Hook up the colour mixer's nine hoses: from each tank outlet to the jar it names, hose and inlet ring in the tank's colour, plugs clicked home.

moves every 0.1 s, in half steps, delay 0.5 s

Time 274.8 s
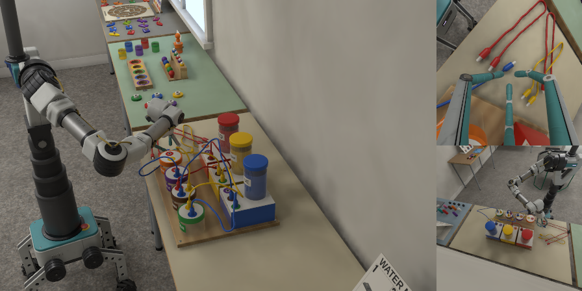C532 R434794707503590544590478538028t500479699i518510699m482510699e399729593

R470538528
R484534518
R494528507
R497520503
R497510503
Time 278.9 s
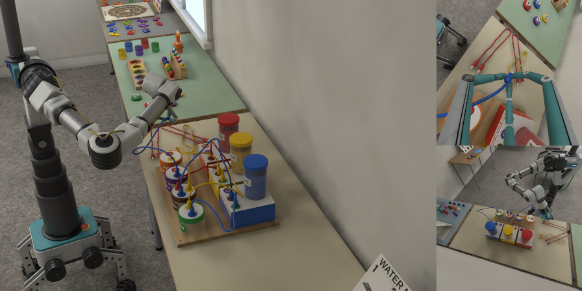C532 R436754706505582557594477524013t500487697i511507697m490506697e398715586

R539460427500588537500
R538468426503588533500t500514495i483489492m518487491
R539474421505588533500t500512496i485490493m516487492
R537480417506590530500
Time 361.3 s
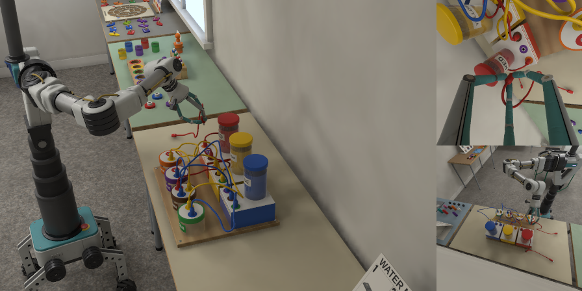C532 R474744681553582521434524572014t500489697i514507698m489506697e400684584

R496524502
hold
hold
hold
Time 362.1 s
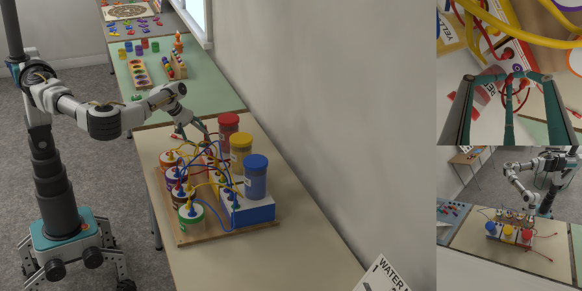C532 R477769677554582518435528571014t500489697i514507698m489506697e401690585

R502508499495500515500
R502510499495500515500
R498510501
R496508502
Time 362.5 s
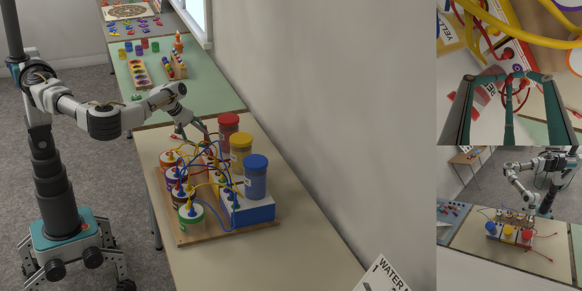C532 R477769677554582518435527571014t500489697i514507698m489506697e401690585

R496508500
R498510501
R498510501
R498510501
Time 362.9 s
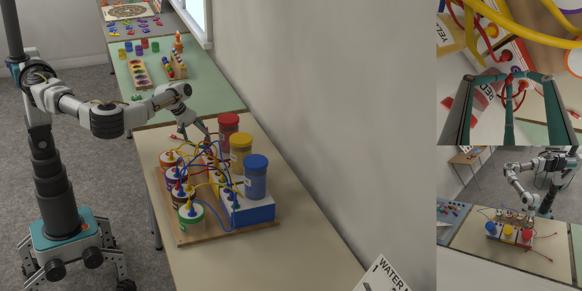C532 R477771677547587516433524570014t500489697i514507698m489506697e403690587

R496510500
R496512500
R495514498t500515495i477487490m522488491
R495516498t500518493i474485488m525486489
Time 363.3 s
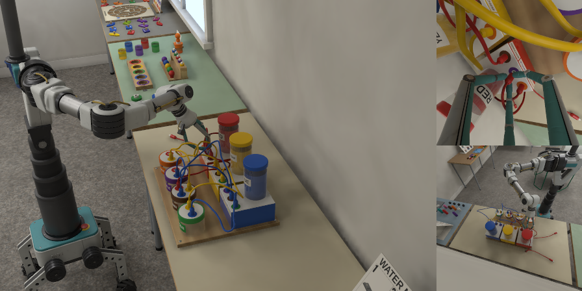C532 R477773677547587515433523570014t500489697i514507698m489506697e404690588

R495516498t500521492i471484486m529485487
R496516500t500522491i470483485m530484485
R497512499
Rm531485486
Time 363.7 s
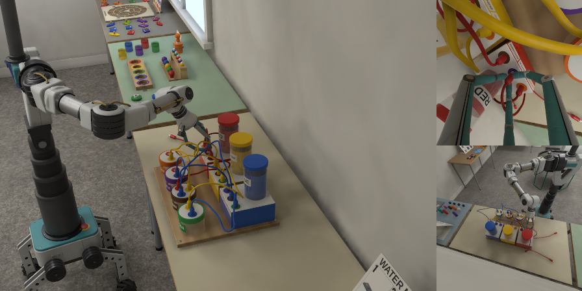C532 R477775677547587516433523570013t500488697i513507698m488506697e404691588

R497510499
hold
hold
hold
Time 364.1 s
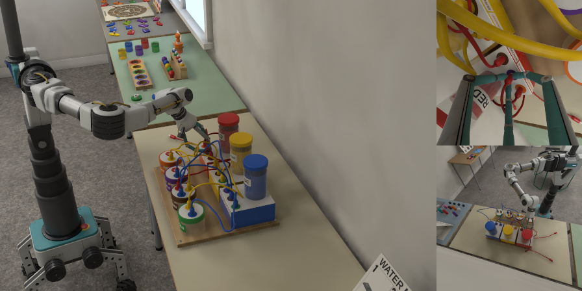C532 R477776677547587516433524570012t500489697i512507698m488504697e404691588

R497504499t500518493i474485488m527487488
R498496501500500504500t500507498i487492495m514495495
R503486503490500524500t500495502i501500500m500503501e522486526
R509476505483500548500t500492503i505503502m496505502e547478561
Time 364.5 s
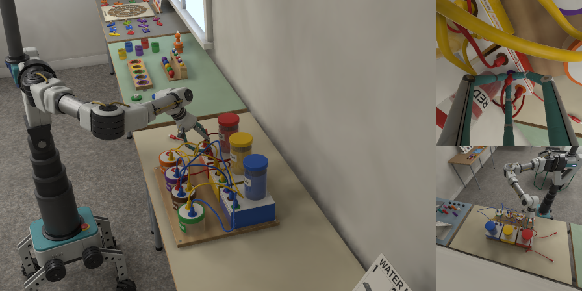C532 R477776677547587516433524570012t500489696i512507698m488504697e404691588

R515466509478500566500t500491503i506503502m496505502e571476598
R514460512477500570500t500497501i502501501m499502501e572482611
R507466512482500555500t500506498i493496498m506496498e558490597
R504474509489500537500t500512496i486492495m514491495e537496569
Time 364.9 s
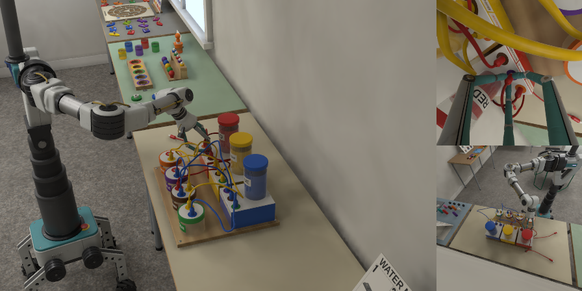C532 R477776676546587516433523570013t500488697i512507698m487505697e404691588

Rt500503500i497498500m502498500e516496532
Rt500499501i500500501m500500501
Rt500502500i497498500m504498499
R497500499t500506499i493496498m508496498
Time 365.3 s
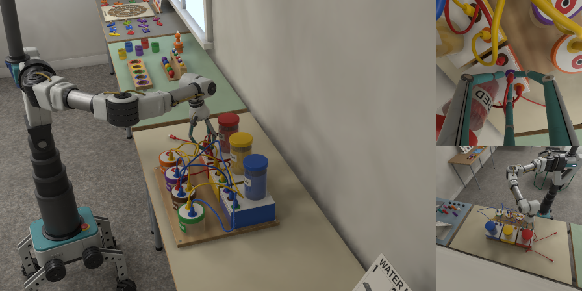C532 R477772676512599503428506569025t500481700i516509699m484510699e414687602

R497504499t500507498i492495497m508495497
R497510497t500503500i497498499m505497499
R496520495t500503500i496498499
R496530495
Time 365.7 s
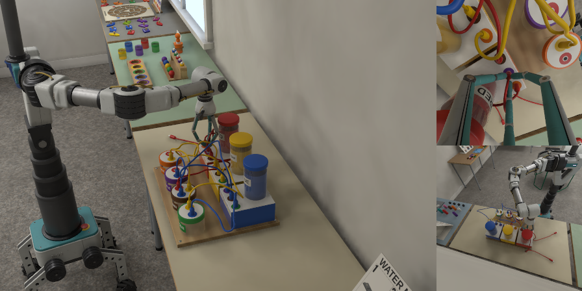C532 R477770677500600500427500568011t500487698i509506698m490506698e418686610

R495536493t500504499
R497540493
R497542493
R497534493
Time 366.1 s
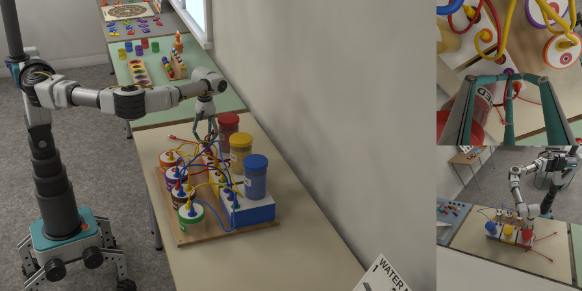C532 R477771677500600501427500569004t500490698i506503697m493504697e418686610

R496532491
R496532491
hold
hold
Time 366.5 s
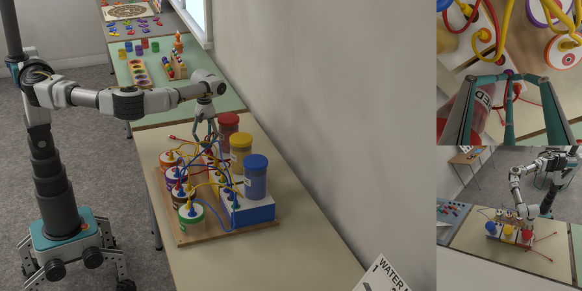C532 R477773677501600501427500569006t500490698i506505697m491506698e418687610

hold
hold
hold
hold
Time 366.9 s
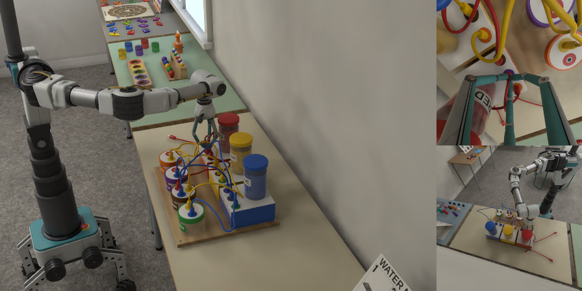C532 R477773677501600501427500569006t500490697i505505697m491507698e418688610

R496514495
R497496499
R498486501t500501500i499497500m505496499
R497478503t500496501i505500501m499499500
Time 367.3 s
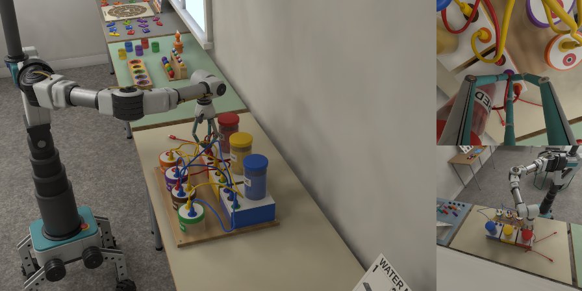C532 R477773677501600502427500569006t500490697i505505697m491507698e418688610

R497474503t500490502i512504502m492503501
R497470503t500494502i508504502m495501501
R496458502t500492501i509505501m491504501
R496442502t500490500i509506500m491505500
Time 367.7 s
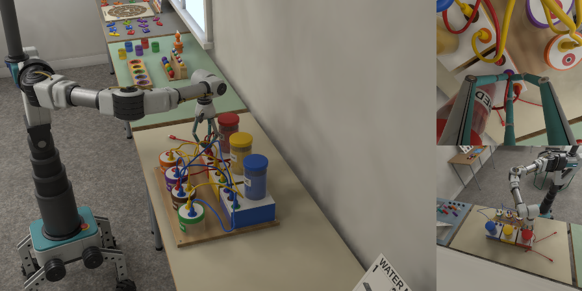C532 R477773677500600501427500569006t500491698i505505697m491507698e418688610

R496414502t500486500i512507500m488507500
R497390503m489506500
R497370503
R495366509501502502500t500505500i497498500m503498500
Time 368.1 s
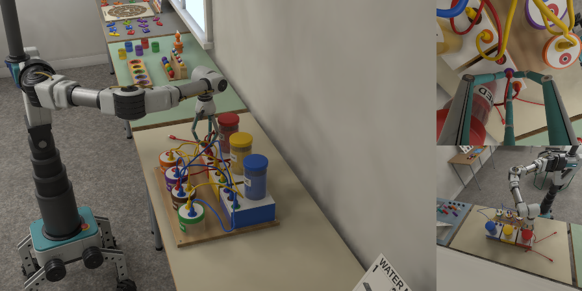C532 R477769677500600500427500569021t500483700i515508699m486508699e418686610

R480388536503514507500t500507500i493496500m510494500
R462424570505528513500i496497500m510494500e513472542
R447472602508542518500t500506500i496498500m504498500e520490554
R440510616509548522500t500504499i497498499m502499499e522506554
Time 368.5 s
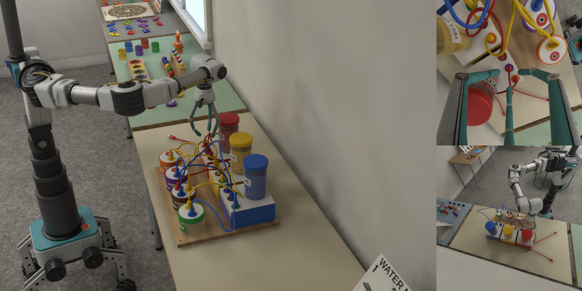C532 R477755677500600500427500569049t500469700i526515700m473516700e418682610

R438538621510550524500t500510497i488493496m510494496
R439552619508548525500t500501500i499500500m501500500
R438560617508546525500t500507498i493496498m508496498
R439566614506544524500t500496501i504502502m495503502
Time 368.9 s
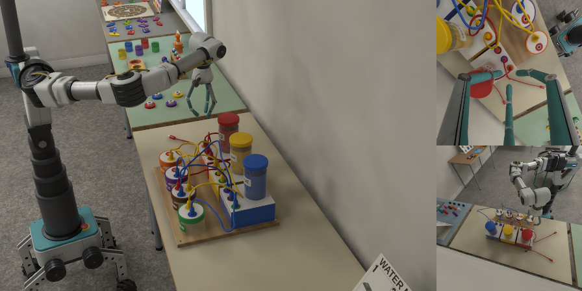C532 R473737684496600503434495575035t500476700i521512700m481511699e418675613

R440572612506542524500t500497501
R443578608503540523500
R445588603502540525500i502501501m498501501
R449594597501538523500
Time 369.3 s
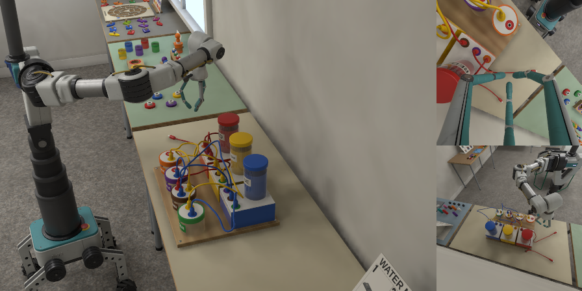C532 R463743705484598511460484590022t500482699i515509698m486508698e422677623

R453606589501536523500
R457612579501530519500
R465614562500522515500
R472610548499514509500e497560540
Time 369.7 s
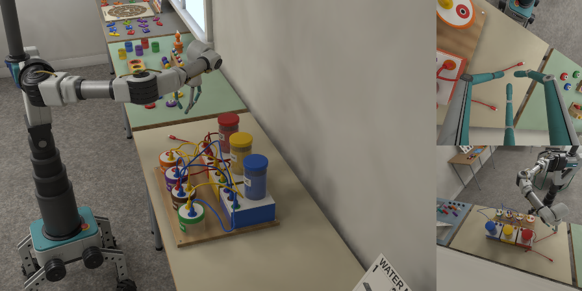C532 R452756724474595518486478597028t500479699i517510699m483510699e426684633

R481596532e497550529
R488580518e495542519
R492558508502502499500e498532510
R494540502e496524506
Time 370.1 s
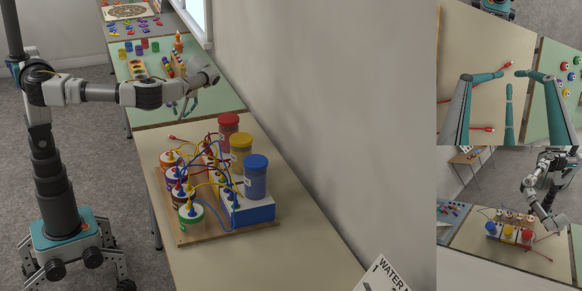C532 R444774740465591524509478597028t500479700i518510700m482510700e427696643

R496522502
R498510501
R498504501
hold
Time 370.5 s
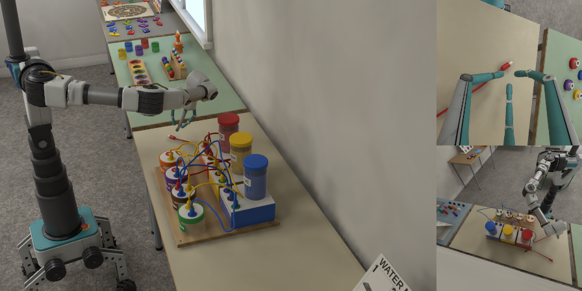C532 R441791745464590525514479597028t500479700i518510700m482510700e427705649

hold
hold
R478508494
R462520486
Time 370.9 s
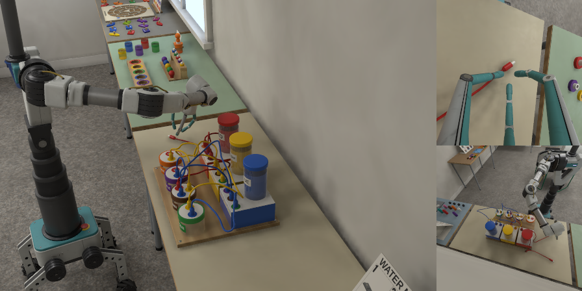C532 R441795745464590526515478597028t500479700i518510700m482510700e426707650

R462530486
R475530493
R489526500
R494522502
R496512502
